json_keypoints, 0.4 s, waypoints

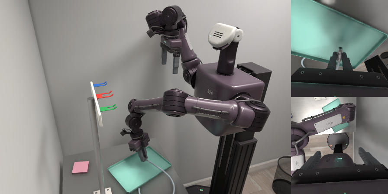R 303 -56 536, 0 0 -100, 0 -100 0, 110. L 423 -46 55, -18 24 -95, -80 -60 0, 15. Camera 681 772 862, -27 -84 -47, -95 31 0
{"right": {"points": [303.5, -56.1, 656.3, 303.3, 9.0, 536.3, 303.2, -121.0, 536.3]}, "left": {"points": [444.6, -75.4, 169.1, 408.7, -56.7, 54.8, 437.2, -35.5, 54.8]}}

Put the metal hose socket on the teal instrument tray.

{"right": {"points": [303.2, -55.8, 656.3, 303.1, 9.1, 536.3, 303.1, -120.9, 536.4]}, "left": {"points": [445.6, -73.3, 168.4, 415.9, -49.9, 54.1, 432.2, -37.8, 54.1]}}
